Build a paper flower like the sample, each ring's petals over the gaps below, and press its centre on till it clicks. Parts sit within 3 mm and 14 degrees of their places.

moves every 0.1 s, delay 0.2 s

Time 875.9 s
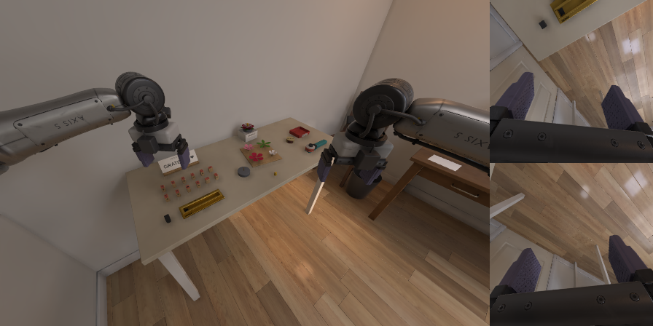C540 R562573322500600500600500491094e613539259 L449573336500600500600500491094e394539276

hold
B501501498
B504503492
B508506483
B511510475
B515514467
B519517459
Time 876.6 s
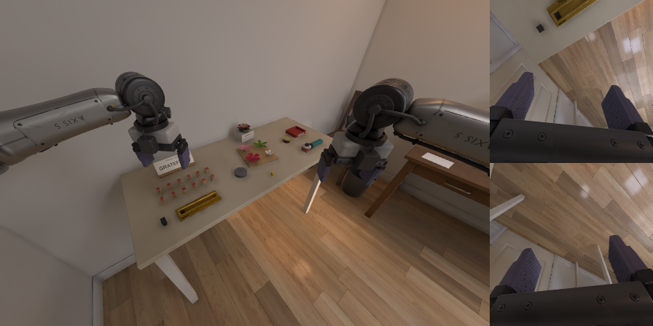C540 R558575322500600500600500491094e608542260 L444576337500600500600500491094e389542276

B523521452
B525526445
B528531439
B530535433
B530539428
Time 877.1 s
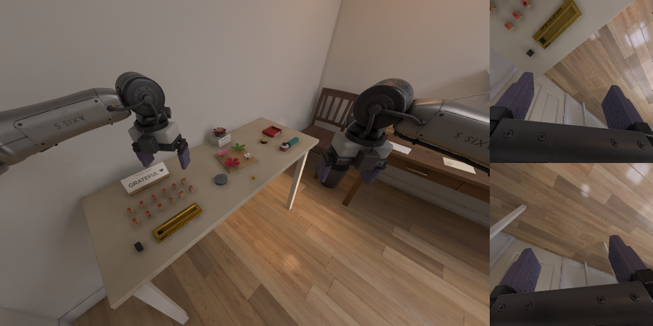C539 R562571324500600500599500489094e611538261 L450572341500600500599500488094e393538279

B530544424
B529548421
B527552419
B525555417
B523558415
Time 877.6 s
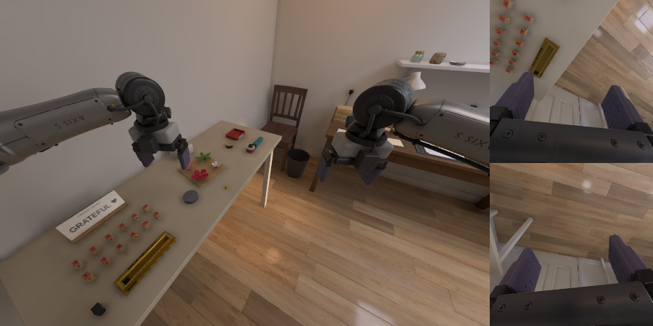C540 R564572319500600500599500485094e610538253 L451572339500600500599500485094e393539283

B519559415
B514559417
B510558419
B507556421
B503553424
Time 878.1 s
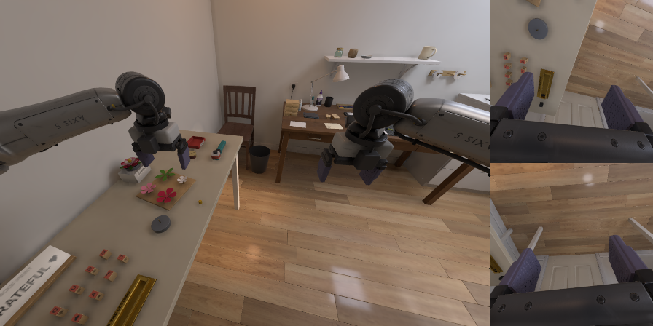C540 R563574318500600500599500484094e609540251 L451574340500600500599500484094e392540284

B499550428
B497545433
B496540439
B494535445
B493530451
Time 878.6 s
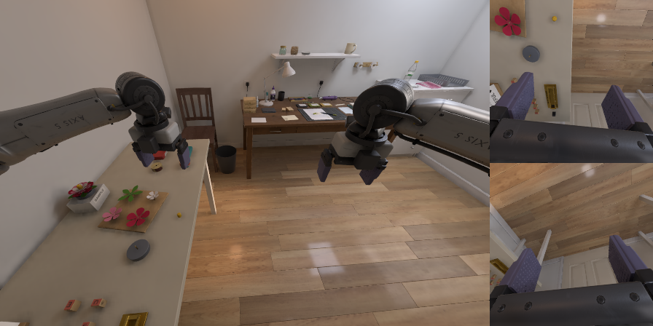C540 R560574318500600500599500489094e610540257 L448574334500600500599500489094e392541274

B494525459
B495520467
B495515475
B496510482
B498505491
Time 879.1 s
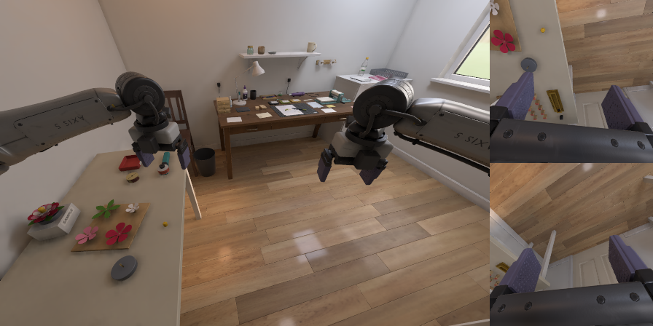C540 R564572322500600500600500491094e615538260 L451572335500600500600500491094e397538275

hold
hold
hold
hold
hold
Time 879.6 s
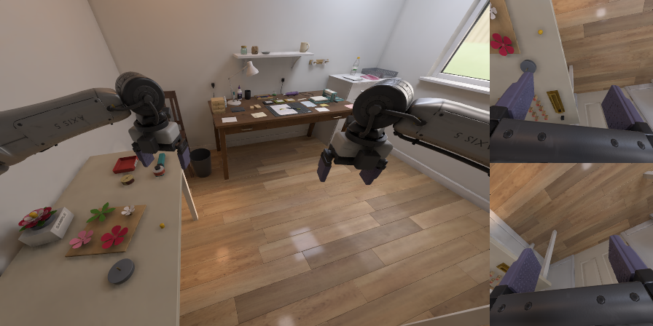C540 R564572322500600500600500492094e615538260 L450572335500600500600500492094e396538275

L487508501500495500500
L473516502500490500500
L462523503500486500500
L457525504500483500500
L455527504500482500500
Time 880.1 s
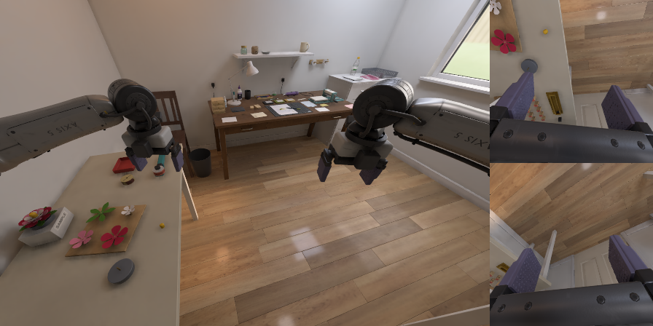C540 R564572322500600500600500492094e615538260 L441577335500600500600500505094e390542272

L455527504500483500500e478513487
L455528504500483500500e480512487
L456528504500483500500
L456528504500483500500
L456529504500483500500
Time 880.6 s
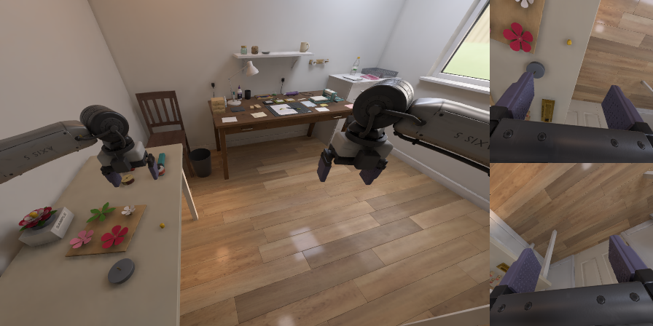C540 R564572322500600500600500492094e615538260 L419591337500600500594500533094e381548266

L456529504500483500500
L457529503500483501500
L458529503500483501500
L458530504500482500500e493511494
L457531504501482500500
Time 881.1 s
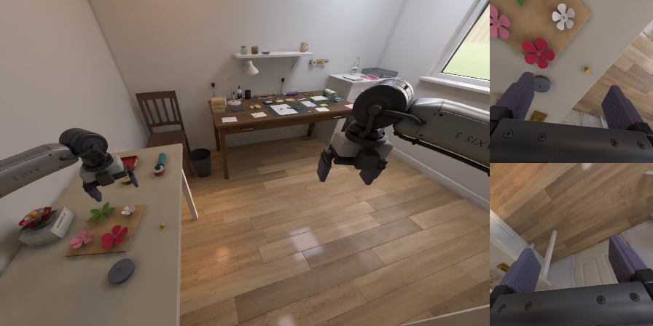C540 R564572322500600500600500492094e615538260 L396606339500600500579500561094e373557261

L458531504501483500500
L460533503500483500500
L461534503500483500500
L463536503500483501500
L466537503500484501500
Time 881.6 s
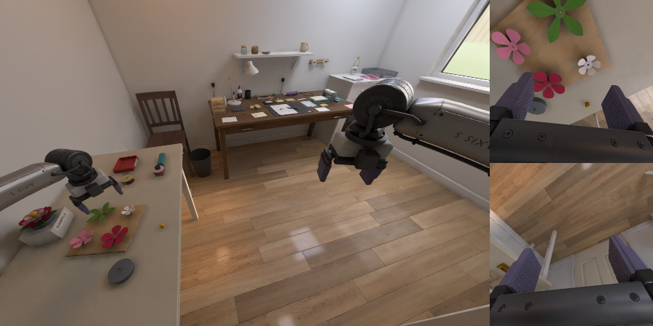C540 R564571322500600500600500492094e615538260 L372625341501600500553500585094e370566260

L476534502500488500500
L486528502501493500500
L494516501
hold
hold
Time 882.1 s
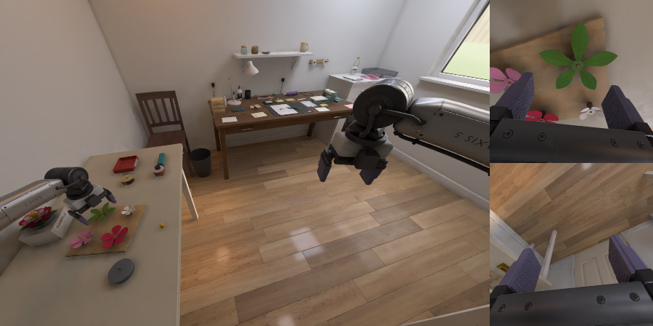C540 R564571322500600500600500492094e615538260 L360641341500600500536500593094e372574263

hold
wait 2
L498507501
L495514501
L496517501499501500500
L498514500
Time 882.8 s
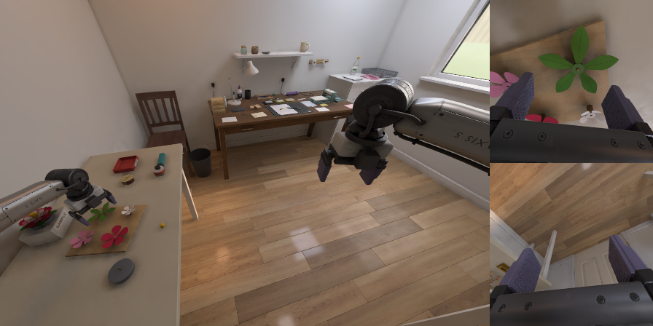C540 R564571322500600500600500492094e615538260 L360641342500600500536500593094e372575263

L497508501500503500500
L494503502501504500500
L495501501500503500500
L498500500
hold
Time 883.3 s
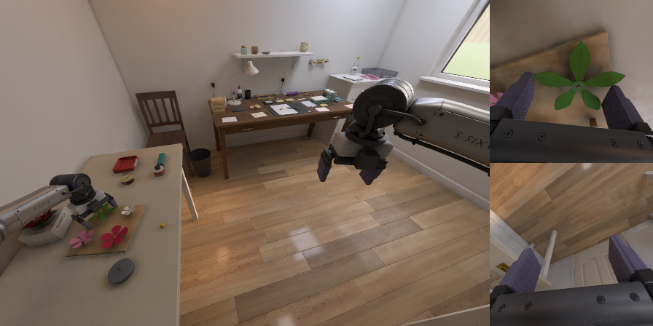C540 R564571322500600500600500492094e615538260 L357647342500600500540500592094e374578265

L500500500500500500494
hold
hold
hold
hold
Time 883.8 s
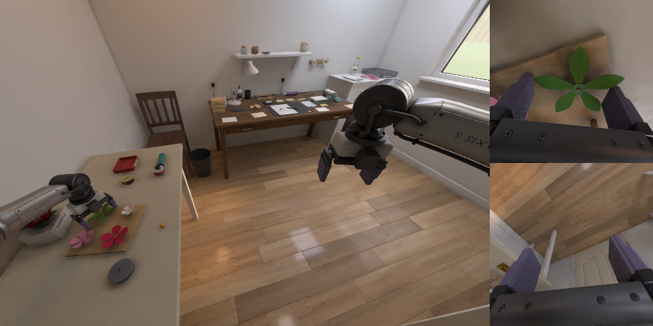C540 R564571322500600500600500492094e615538260 L357647342500600500541500591091e374578266

hold
L500493500500500500497
L502485498e495489495
L511481488e486481482
L522483476
L531488467500500500500
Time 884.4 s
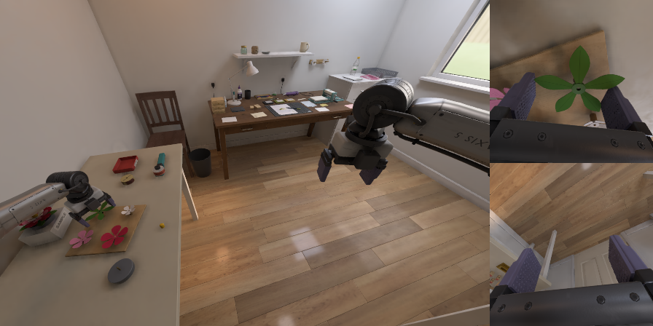C540 R564571322500600500600500492094e615538260 L358643341500600500541500591090e373577265

L535492463
L537494462
L537496461
L537498461
L536500461
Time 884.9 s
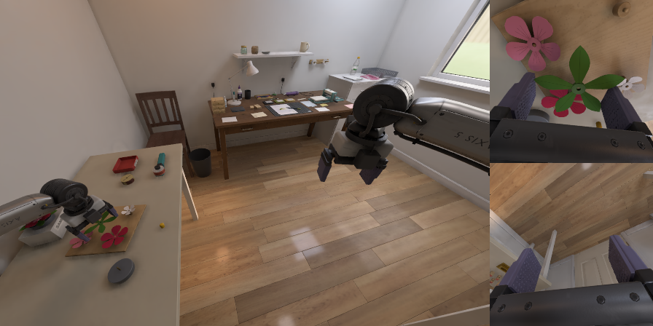C540 R564571322500600500600500492094e615538260 L375638324500600500541500591090e361570248

L537501461
L537502461
L536503461
L535506463
L529509470e499500495
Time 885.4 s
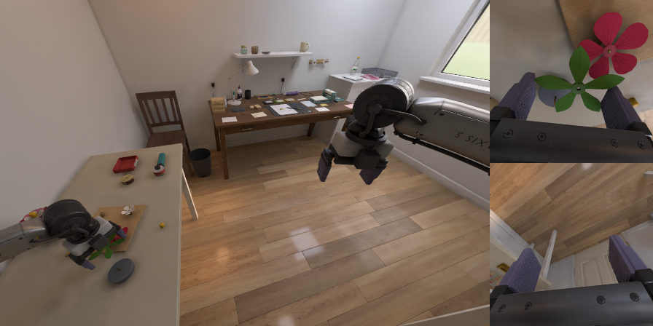C540 R564571322500600500600500492094e615538260 L395638303500600500541500591090e356572235

L521510479
L511506489
hold
hold
hold
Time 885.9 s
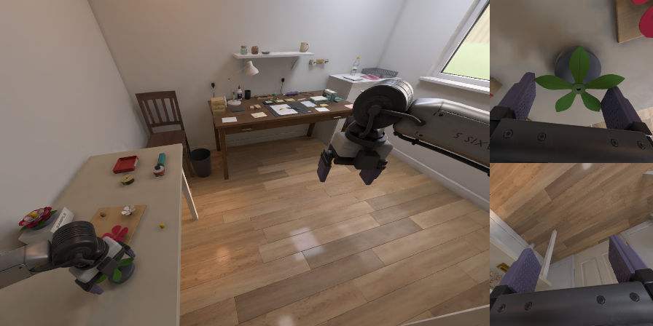C540 R564572322500600500600500492094e615538260 L406642292500600500541500591090e355573232

L499501501
L498502502
L498503501
L499503501
L500505500
L501506500
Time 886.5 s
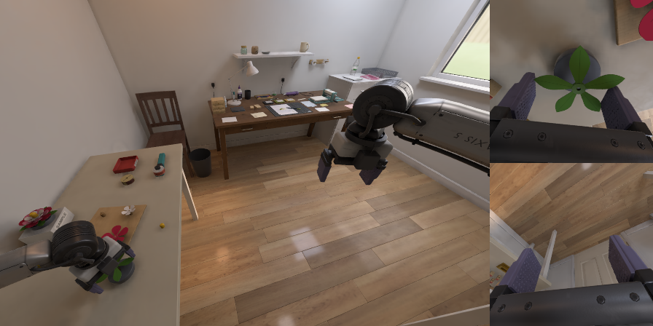C540 R564572322500600500600500492094e615538260 L405643292500600500541500591090e355573232

L500509500
L500512500
L500512500
L500510500
Le499505501
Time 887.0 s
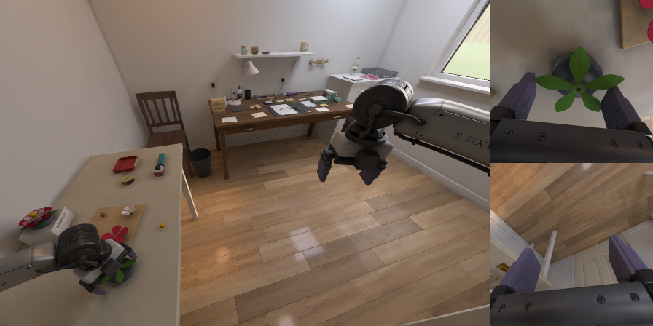C540 R564572322500600500600500492094e615538260 L405647292500600500541500591090e355574233

L500502500
hold
hold
L500500500500500500504
hold
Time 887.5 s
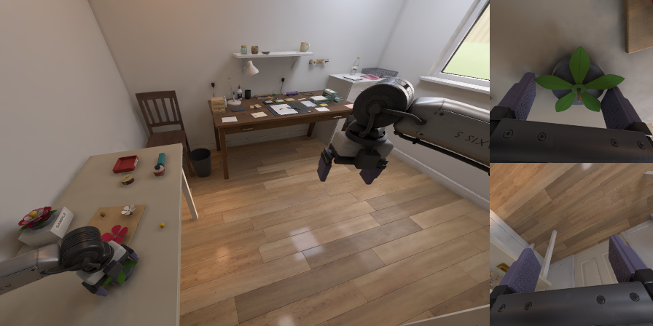C540 R564571322500600500600500492094e615538260 L405649292500600500541500591090e355575234

hold
hold
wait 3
L500494500
L500488500
L500484500
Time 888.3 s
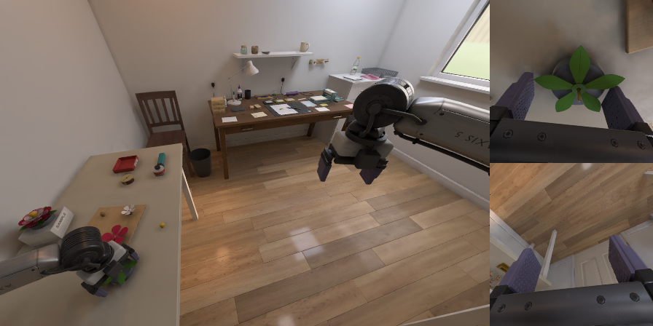C540 R564571322500600500600500492094e615538260 L405648292500600500541500591094e355575234

L498482502500501500500
L491480513500507500500
L483481526500513500500
L477487536500516500500
L474494540500517500500
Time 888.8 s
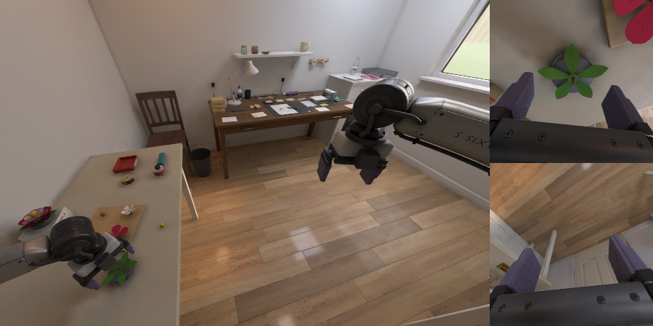C540 R564571322500600500600500492094e615538260 L403640296500600500547500588094e355574232

L473500540500518500500
L474504539500517500500
L479509532501514501500e510498521
L485513522501510501500e508498516
L492510511
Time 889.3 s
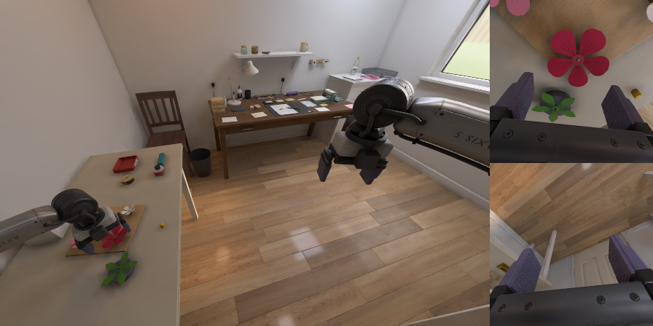C540 R564571322500600500600500492094e615538260 L389638316501600499571500570094e358572242

L497504503500502500500
hold
hold
L500505501
L500509501
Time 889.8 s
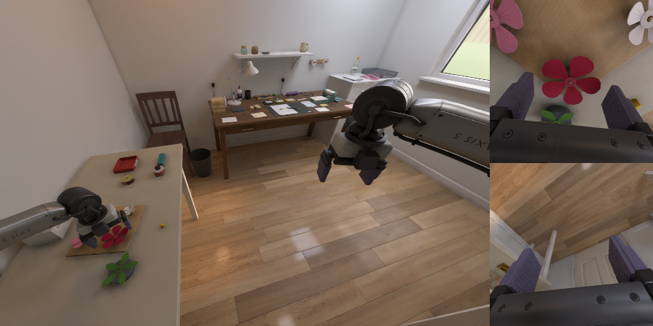C540 R564572322500600500600500492094e615538260 L386642320500600500576500565094e361572246

L500511500
L500509500
L500506500
hold
hold
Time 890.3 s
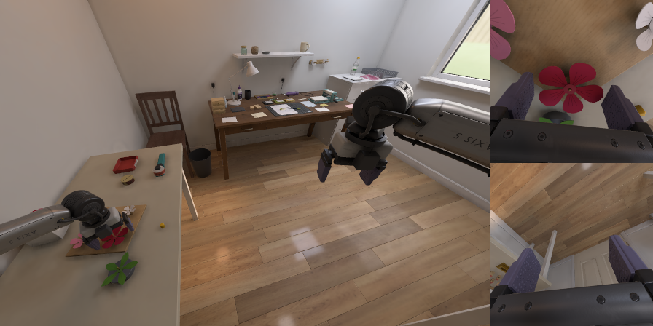C540 R564572322500600500600500492094e615538260 L386646320500600500576500565094e361573247

L500499500500500500488
hold
hold
hold
hold
hold
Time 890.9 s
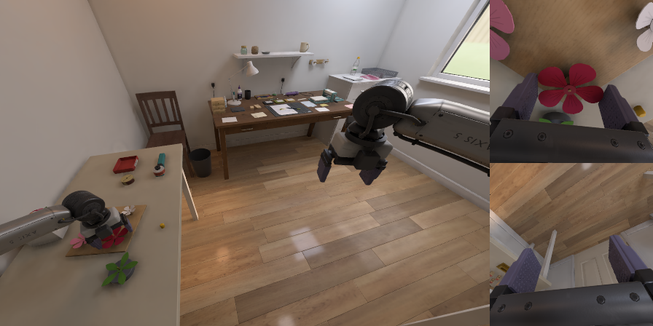C540 R564572322500600500600500492094e615538260 L386646320500600500576500565084e361573247

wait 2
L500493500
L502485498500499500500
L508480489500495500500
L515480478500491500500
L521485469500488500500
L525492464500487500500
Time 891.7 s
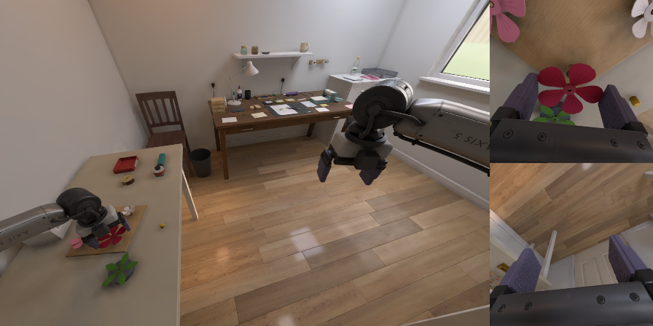C540 R564572322500600500600500492094e615538260 L389639316500600500572500570084e359572243

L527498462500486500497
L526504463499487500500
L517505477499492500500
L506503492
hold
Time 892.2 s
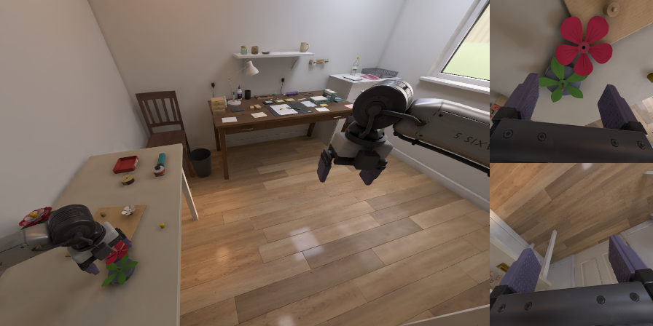C540 R564572322500600500600500492094e615538260 L401637299499600500555500583081e355573235

L500500500500500500513
L496499505499501498500
L490498513496504495500
L484500522494506493500
L481504526493508491500
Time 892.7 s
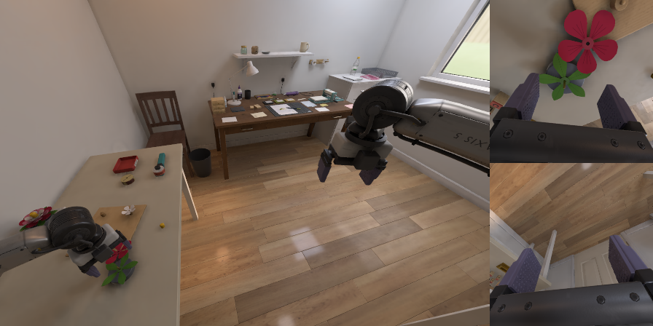C540 R564572322500600500600500492094e615538260 L400637301503600498557500582081e356573235

L484510522493507491500
L489515514495505493500
L495513506497503496500
hold
L500501500
